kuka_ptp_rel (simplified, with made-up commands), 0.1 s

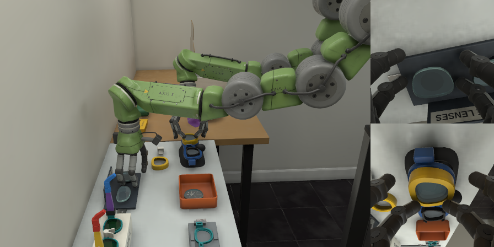R joints -3 -3 63 40 74 -131 -139, 512 -67 58, -12 42 -90, -96 -27 0, 82, tips 18 -49 147, 18 49 147, -18 20 147, -18 -23 147. L joints -2 30 33 31 38 -114 -50, 636 173 29, 0 0 -100, 0 100 0, 60, tips 18 38 147, 18 -38 147, -18 -38 147, -18 38 147. Torso joints 804. Base. Camera 308 971 568, 19 -89 -40, -98 -20 -2

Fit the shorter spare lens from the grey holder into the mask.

R: GRIP(82.1)
L: GRIP(60.8)
